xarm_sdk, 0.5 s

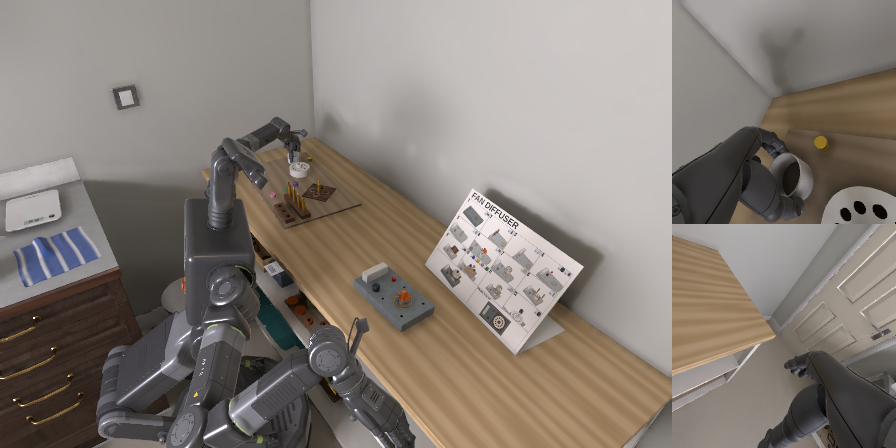R 299 -602 184, 0 0 -100, 70 -72 0, 96, tips 15 -12 123, 21 106 124, 4 106 125, -13 107 122, -28 104 102. L 424 841 39, 3 4 -100, -50 -86 -5, 57, tips 15 -7 124, 23 -80 125, 6 -79 125, -10 -40 66, -21 -39 60. Base. Camera 90 -1040 1033, 22 78 -59, 96 -28 -1
right.set_servo_cartesian([299.4, -602.1, 183.7, 179.9, 0.0, 44.4])
right.set_gripper_position(850)
right.move_thumb(15.0, -12.0, 123.1)
right.move_index(21.1, 105.7, 124.2)
right.move_middle(4.0, 106.3, 125.3)
right.move_ring(-12.5, 106.7, 121.6)
right.move_little(-28.1, 104.4, 102.2)
left.set_servo_cartesian([424.5, 841.0, 39.2, -177.2, -0.2, -30.1])
left.set_gripper_position(504)
left.move_thumb(15.3, -7.5, 124.5)
left.move_index(23.4, -79.9, 125.3)
left.move_middle(6.2, -78.9, 125.4)
left.move_ring(-9.9, -40.4, 66.1)
left.move_little(-21.4, -38.8, 59.8)
base.move(0.0, 0.0, 0.0)

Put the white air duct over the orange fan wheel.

right.set_servo_cartesian([299.3, -602.3, 183.6, 179.8, -0.1, 44.4])
right.move_thumb(14.9, -12.0, 123.1)
left.set_servo_cartesian([424.0, 841.2, 50.4, -177.2, -0.2, -30.1])
left.set_gripper_position(342)
left.move_thumb(16.1, -25.9, 122.6)
left.move_index(22.7, -70.1, 124.5)
left.move_middle(6.2, -71.4, 123.6)
left.move_ring(-9.9, -40.4, 62.0)
left.move_little(-20.4, -38.8, 56.8)
